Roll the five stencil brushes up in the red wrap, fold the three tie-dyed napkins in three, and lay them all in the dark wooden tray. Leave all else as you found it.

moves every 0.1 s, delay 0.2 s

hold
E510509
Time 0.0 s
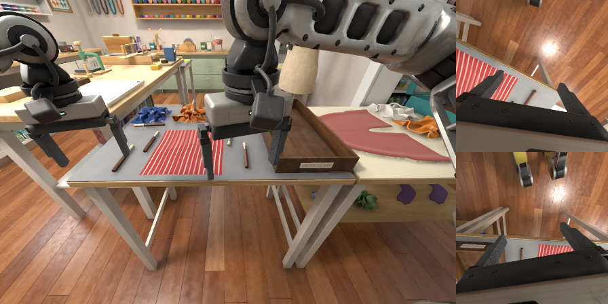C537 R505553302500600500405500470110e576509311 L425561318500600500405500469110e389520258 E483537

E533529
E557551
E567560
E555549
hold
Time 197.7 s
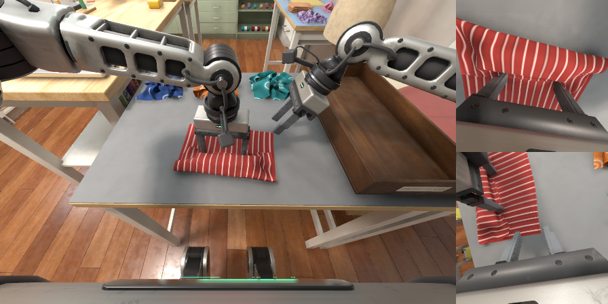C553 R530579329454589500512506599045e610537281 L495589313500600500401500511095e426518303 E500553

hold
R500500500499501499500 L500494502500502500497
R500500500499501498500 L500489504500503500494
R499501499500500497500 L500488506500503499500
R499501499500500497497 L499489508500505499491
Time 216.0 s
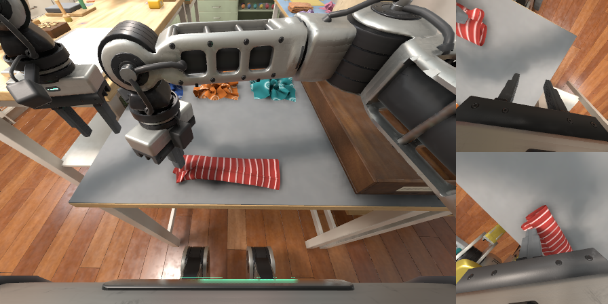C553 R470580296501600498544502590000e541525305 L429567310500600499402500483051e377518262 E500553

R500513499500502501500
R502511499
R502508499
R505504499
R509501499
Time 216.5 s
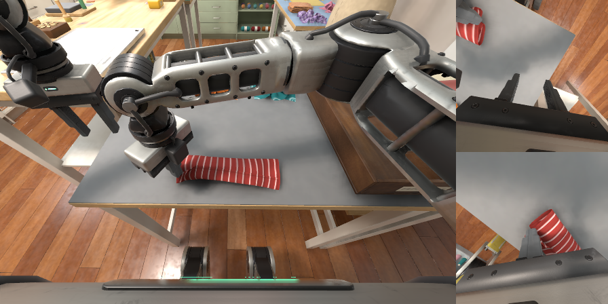C553 R469587295500600500550500587000e541528305 L429567310499600500402499483051e377518262 E500553

R514500498
R518500497
R520500498
R521500498
R520500498
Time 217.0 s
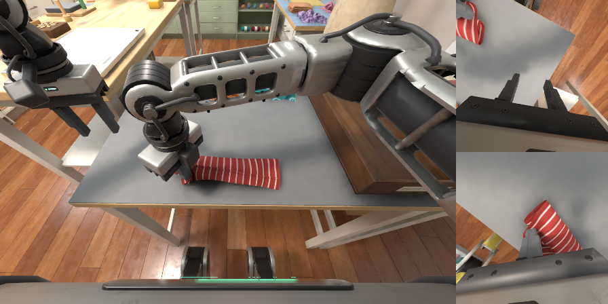C553 R476588294500600500550501587000e549528306 L429567310500600500402499483051e377518262 E500553

R519500498
R519500498
R520500498
R520500498
R520501497
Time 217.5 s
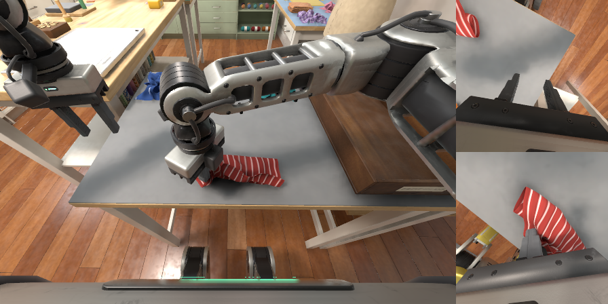C553 R487587293499600500550501587000e560527306 L429567310500600500402499483051e377518262 E500553

R520501497e518495497
R521500498e519495497 Le500495498
R521499498
R521500497
R521501498
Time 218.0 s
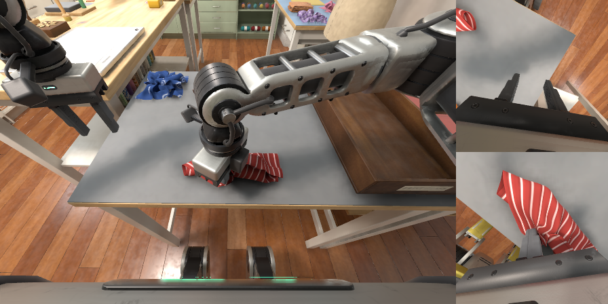C553 R499587292500600500550500587000e571526304 L429567310500600500402500483051e377517262 E500553

R521501498
R521500498
R520500497
R520500497
R521500498
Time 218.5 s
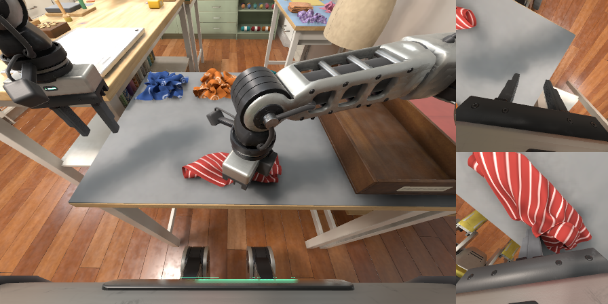C553 R510588290499600500550501587000e583526300 L429567310500600500402499483051e377517262 E500553

R522500498
R523500497
R524500497
R523500497
R519500497
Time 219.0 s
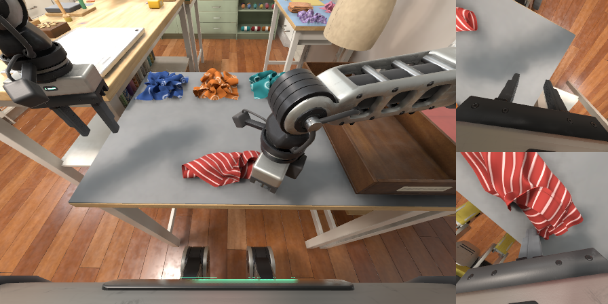C553 R523588289500600500550501587000e596526293 L429567310500600500402499483051e377517262 E500553

R515500498
R508500499
hold
hold
R501495500500493499510 L508500499500501500500
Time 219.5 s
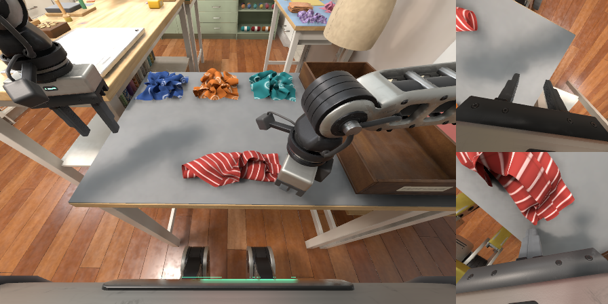C553 R530588288500600500550501587000e603527289 L429567310500600500402499483051e377517262 E500553

R502489499500487500508 L516499497500502500500
R502486499500485500500e503488497 L522499495500503500500
R502484499501485500504e502488497 L525499494501503499500
R501485499501485500500 L528499494501503499500
R501487499500485500504 L531499494500503500500
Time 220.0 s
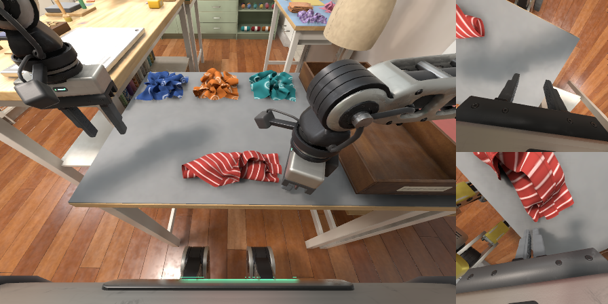C553 R531582288500600500533500594007e603523288 L437566309499600500401499486051e380515267 E500553

R500489500500483499500 L532500493500503500500
R499491502500482499503 L533499493500502500500
R498492502499482500500 L533499493500502500500
R498493503500482500504 L533500493500503499500
R497493504500482500500 L531499493500503499500
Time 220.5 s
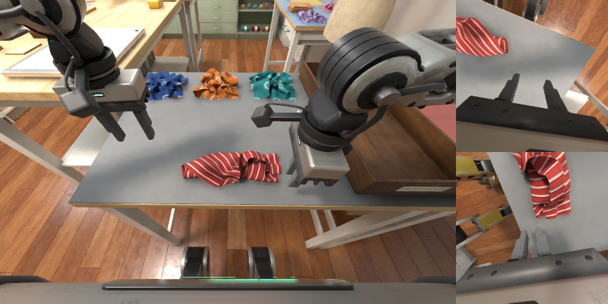C553 R531576288501600500501500600017e603521288 L454566305499600500400499491051e389511279 E500553

R495493506500482500504 L529499493500503500500e522490517
R495494507500482500500 L526499494500503500500e521490514
R495494506500482500503 L523499495500503499500
R494494507500482500500 L519500496500502499500
R494494508500482500504 L514500497500502500500
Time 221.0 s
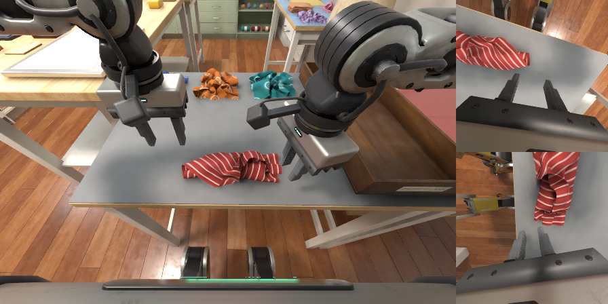C553 R529572291500600500466500594028e601520289 L470566302499600501400500497051e401506288 E500553

R494495508500481500500e494496504 L507500499
R493495508500481500503 L502500500
R493495507500482500500
R494495507500482500504
R494496508500482500500
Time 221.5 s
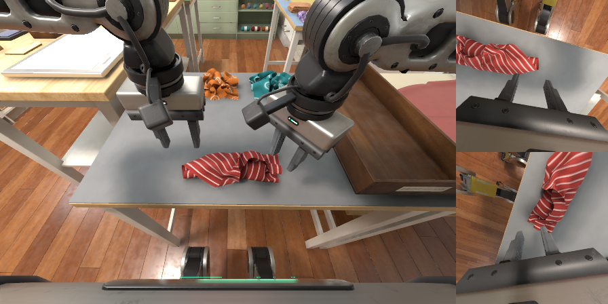C553 R525569295500600500435500576035e597519292 L475566301500600501400500499051e404506290 E500553

R494496508500482500504
R494496507500482500500
R495497506500482500503
R495498505500482500500
R496498505500482500504
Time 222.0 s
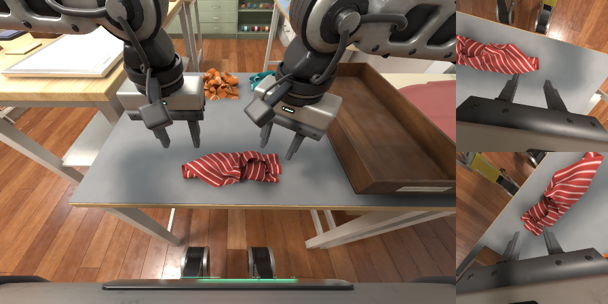C553 R522567299500600500413500549046e593519294 L475566301500600501400500499051e404506290 E500553

R497497504500482501500
R498498503500483501500
R499499502500489500500
hold
hold
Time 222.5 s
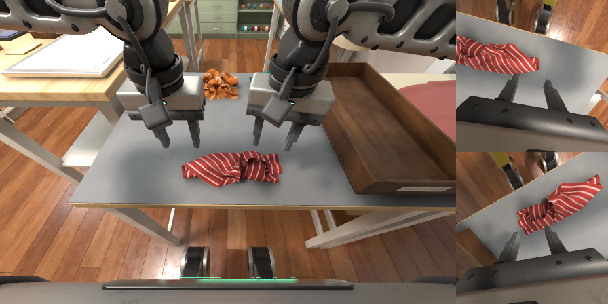C553 R520566301499600500402499518050e592521295 L475566301500600501400500499051e404506290 E500553

hold
R502504500 L505504496500502496500
R504509500500499500500 L509508492500504493500
R506513500500498500500e507503496 L512511490500504493500
R508514500500498500497e509504495 L515513488500503493503
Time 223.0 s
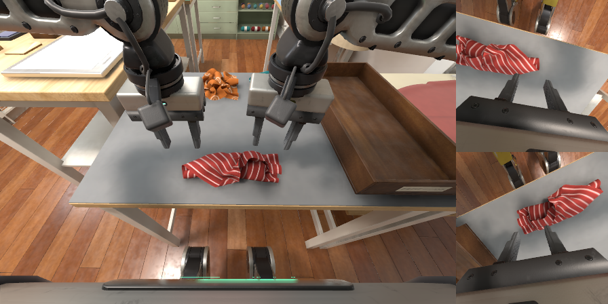C553 R521567301500600500401500516050e593522295 L477567299504600501400504501051e403507290 E500553

R509515501 L517514486500503493500
R508516501501499500500 L517514486500504492500
R508515500501498500500 L516514487500504492500
R507513500500498500500 L514513488501504493500
R506511501 L512511491501504493500
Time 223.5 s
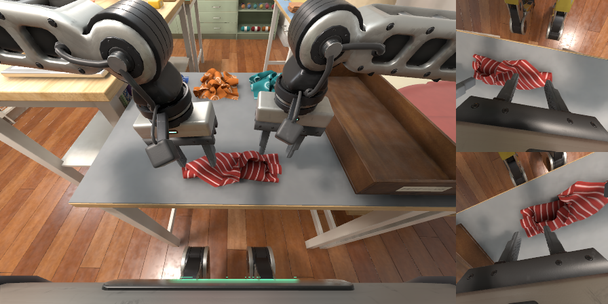C553 R525575301500600501401500513047e597525292 L485574293518598500402518508054e404513292 E500553

R504508500500498499500 L509507493500503493500
R502504500 L504504496500502496500
R501501500500500500500 L501501499
hold
R500500500
